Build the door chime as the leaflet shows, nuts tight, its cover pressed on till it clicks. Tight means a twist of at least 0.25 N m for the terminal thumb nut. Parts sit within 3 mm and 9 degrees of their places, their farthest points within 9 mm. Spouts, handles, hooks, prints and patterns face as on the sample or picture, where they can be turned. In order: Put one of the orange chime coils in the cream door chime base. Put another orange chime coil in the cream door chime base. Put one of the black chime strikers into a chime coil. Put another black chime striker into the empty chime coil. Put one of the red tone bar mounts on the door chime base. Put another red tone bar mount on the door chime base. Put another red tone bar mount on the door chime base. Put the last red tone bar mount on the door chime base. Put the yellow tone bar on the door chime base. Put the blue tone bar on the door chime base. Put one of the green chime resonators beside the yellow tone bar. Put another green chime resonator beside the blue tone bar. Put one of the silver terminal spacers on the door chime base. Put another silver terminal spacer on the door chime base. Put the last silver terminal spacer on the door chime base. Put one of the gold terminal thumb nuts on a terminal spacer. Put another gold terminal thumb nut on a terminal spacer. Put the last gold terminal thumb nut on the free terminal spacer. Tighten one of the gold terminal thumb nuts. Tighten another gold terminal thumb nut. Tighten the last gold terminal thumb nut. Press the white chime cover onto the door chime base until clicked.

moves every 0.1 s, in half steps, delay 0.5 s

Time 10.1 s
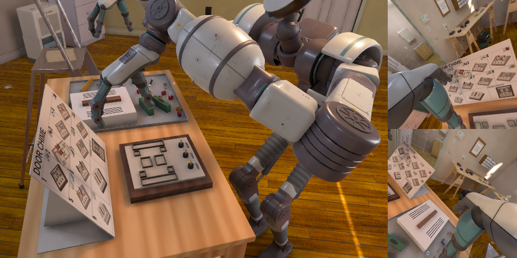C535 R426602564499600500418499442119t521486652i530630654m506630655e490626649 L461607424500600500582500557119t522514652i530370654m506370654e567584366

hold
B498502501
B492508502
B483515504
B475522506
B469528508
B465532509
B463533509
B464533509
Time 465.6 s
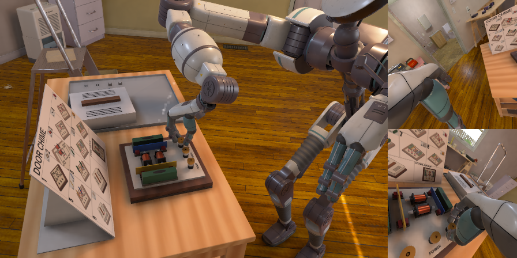C535 R496662470500600501418499557018t521538653i534576654m509578654e486579558 L580607370500600500573500569119t522514652i530370654m506370654e701592351

Ri500500501
Rt501499500i500501501
R500496500500474500500e504490521
R500488500500430498500i500501500e510480564
R502486502500398498500e517484605
R501490504498388498500e524504632
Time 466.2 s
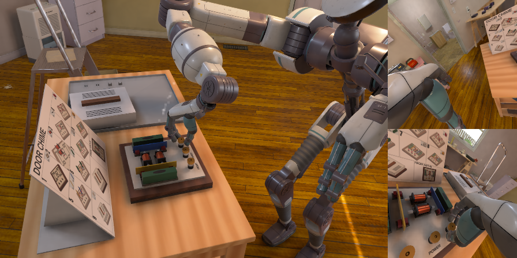C535 R496662470500600501418499557024t520535653i534580654m510581654e486579558 L580607370500600500573500569119t522514652i530370654m506370654e701592351

R501496504498390498500e531518639
R500498504498396498500
R500500502496400498500e541532626
R498498502496408498500
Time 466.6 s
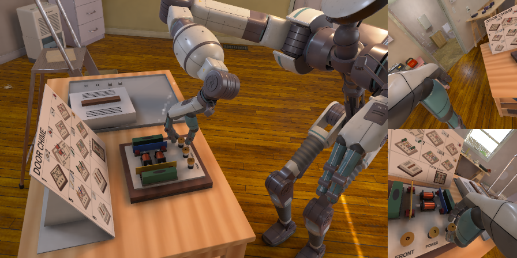C535 R496661470500600502404499528026t521535653i534581655m510581654e487577563 L580607370500600500573500569119t522514652i530370654m506370654e701592351

R500498502496416498500
R500502502496422498500e529514562
R498500500496430498500
R496498500498436498500
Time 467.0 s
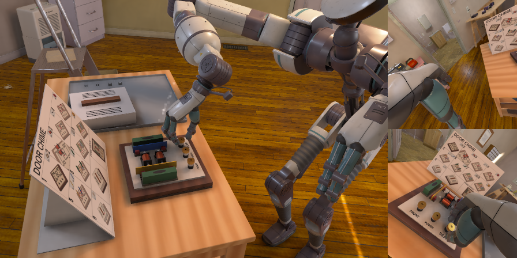C535 R496660471499600504412501453026t521535653i534581655m510581654e493579589 L580607370500600500573500569119t522514652i530370654m506370654e701593351

R498498500498438498500
R498500500498438498500
R498502500499438496500e494522497
R498500500500436496500e488534486
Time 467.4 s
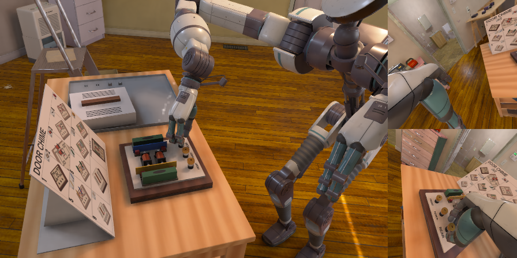C535 R496660471498600502454501411026t521535653i534581655m510581654e499583606 L580607371500600500573500569119t522514652i530370654m506370654e701592351

R498500502500436498500
R498500500500432498500
R498500498500424498500
R500500498500418496500e470504436
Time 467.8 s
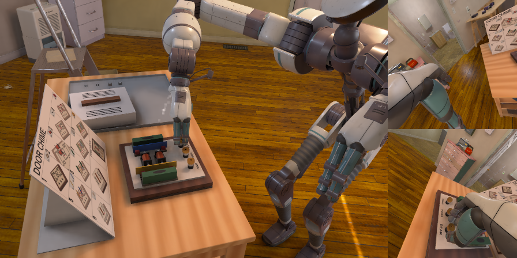C535 R496660471497600501498501400026t521535653i534581655m510581654e501585609 L580606370500600500573500569119t522514652i530370654m506370654e701592351

R498502498502408496500
R498500498502394498500e460502396
R500508496502384498500e461500378
R500514496504384499500e467502379
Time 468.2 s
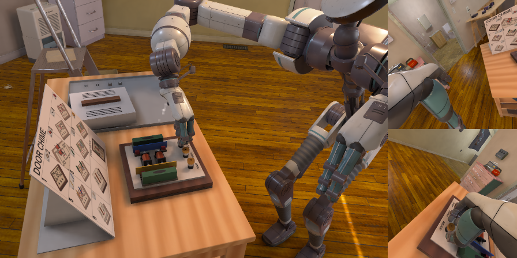C535 R495660471497600500545502410026t521535653i534581655m510581654e498590605 L580606370500600500573500569119t522514652i530370654m506370654e701592351

R500514496504416499500e477502405
R500510498504462499500e490504452
R500500500e498496486
hold
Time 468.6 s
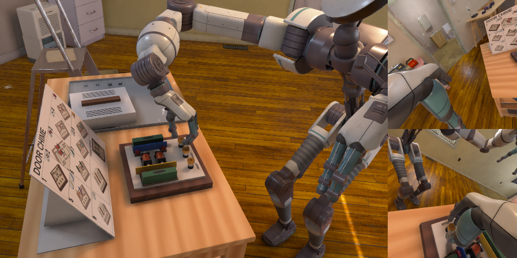C535 R495661471498600499592502461026t521535653i534581655m510581654e491591589 L580607371500600500573500569119t522514652i530370654m506370654e701592351

Rt500501500i500499500m500499500
Rt500504500i500496500m500496500
Rt500505500i500495500m500495500
Rt500505500i500495500m500495500
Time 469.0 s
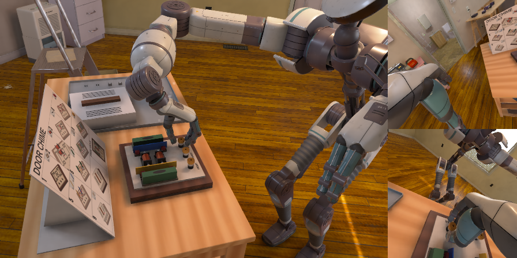C535 R495663471499600500600501508026t521535653i534581655m510581654e486592572 L580607370500600500573500569119t522514652i530370654m506370654e701592351

Rt500504500i500495500m500495500
Rt500499500i500495500m499500500
Ri500494500
Rt501511497i499496498m499494497
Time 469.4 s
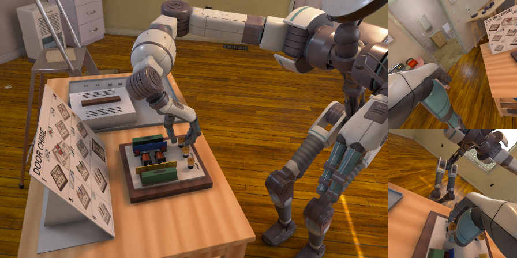C535 R495663471499600500600501508022t521537653i534579655m510579654e486591571 L580607370500600500573500569119t522514652i530370654m506370654e701592351

Rt502525492i498491496m499488495
Ri498491496
Rt503526491i498489496m500488495
Rt503526491i498488496m500487495
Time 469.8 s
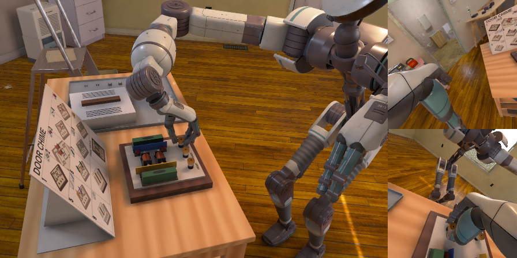C535 R495663471499600500600501508017t521538654i534574655m509577655e486591571 L580607370500600500573500569119t522514652i530370654m506370654e701592351

hold
R502502500500520500500
R502504502500550500500
R502504502498568500500t503529489i497487495m499487494e516506570
R502504502498574500500t504533487i496486494m499485493
